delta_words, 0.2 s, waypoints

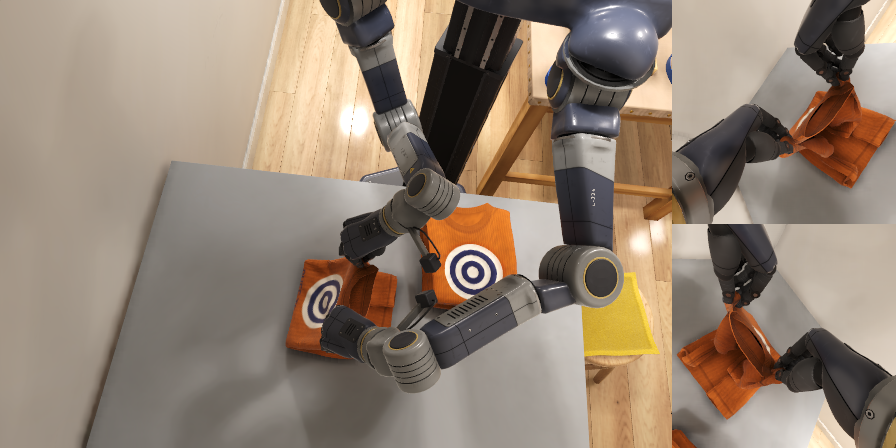R 39 929 313, 0 100 0, -97 0 -23, 0, tips 13 40 124, 22 51 126, 1 53 126, -13 47 122, -28 49 109. L 12 925 169, 0 100 0, 82 0 -57, 0, tips 16 -43 125, 22 -58 126, 3 -57 127, -12 -48 122, -28 -50 109. Base. Camera 1890, -1 92 39, 100 1 0

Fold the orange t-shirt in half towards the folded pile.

R near 1 tipaway 0t508545472i496472485m504486493r500501500l500500500 L near 1t506452471i497528487m502517491r500500500l500500500 B500500500
